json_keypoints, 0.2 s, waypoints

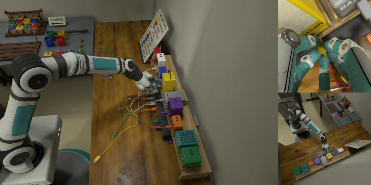R 691 305 101, 63 0 -77, -77 -1 -63, 12, tips 0 -24 145, 12 -4 147, 6 7 145, -6 7 145, -12 -4 148. Base. Camera 511 -348 906, 8 62 -78, 99 -12 1
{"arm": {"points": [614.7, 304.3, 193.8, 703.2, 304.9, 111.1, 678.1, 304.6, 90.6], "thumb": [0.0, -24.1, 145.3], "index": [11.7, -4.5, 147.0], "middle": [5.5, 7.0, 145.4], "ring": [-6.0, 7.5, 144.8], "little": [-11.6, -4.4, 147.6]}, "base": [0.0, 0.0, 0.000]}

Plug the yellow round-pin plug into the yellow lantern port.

{"arm": {"points": [615.7, 305.1, 191.4, 699.3, 305.7, 104.8, 683.8, 305.5, 92.1], "thumb": [0.0, -18.0, 142.3], "index": [-2.1, 0.5, 138.9], "middle": [-1.8, -1.5, 138.8], "ring": [-0.4, -0.2, 139.2], "little": [3.3, 0.7, 138.4]}}
